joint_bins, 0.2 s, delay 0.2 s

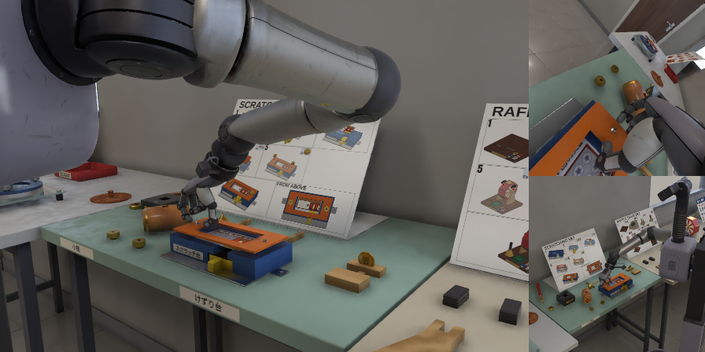R joints 74 39 83 99 -94 -41 -13, 460 14 45, -6 -1 -100, 33 94 -3, 21, tips 14 16 92, 14 60 92, 5 38 53, -8 37 47. Torso joints 761. Base. Camera -290 -397 315, 92 34 -20, 34 -94 -2

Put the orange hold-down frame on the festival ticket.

128 128 128 128 128 128 128 18 128 128 128 128 128 128 128 128 128 128 128 128 128 128 128 128
